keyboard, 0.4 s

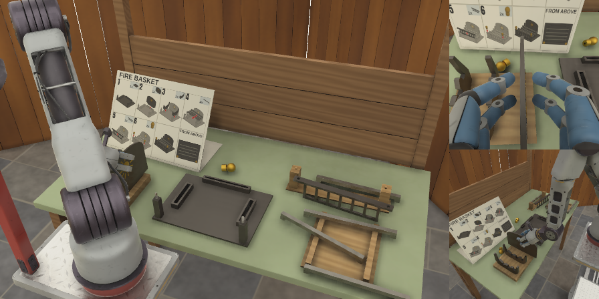R -363 907 1183, 30 67 68, 93 -3 -38, 23, tips 18 -20 147, 18 20 146, -18 20 146, -18 -20 146. Base. Camera 1057, -2 59 81, 100 4 0

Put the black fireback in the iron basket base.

> a1 f2 x2 thumb 0 2 0 index 0 -1 0 middle 0 -1 0 ring 0 1 0
